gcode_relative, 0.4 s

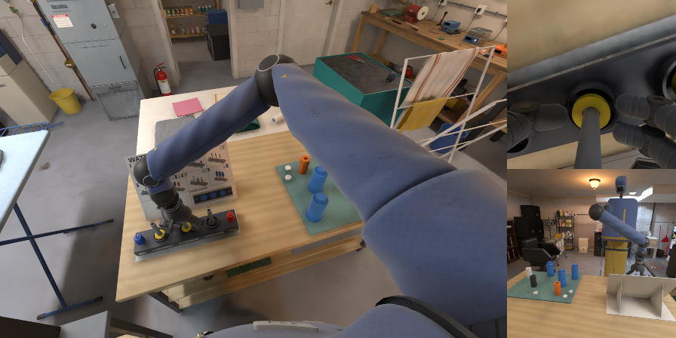R 584 194 61, 4 -4 -100, 27 96 -3, 45, tips 0 -35 159, 15 32 160, -15 32 160. Head -9 48. Camera 136 -14 877, 66 -11 -74, -16 -99 0

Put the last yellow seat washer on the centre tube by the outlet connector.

G91 G1 X-0.7 Y0.6 Z13.9 A0.0 B0.0 C0.0 S48.2
M100 (thumb) 0.0 -1.5 0.0
M100 (index) 0.0 1.5 -0.1
M100 (middle) 0.0 1.1 0.1
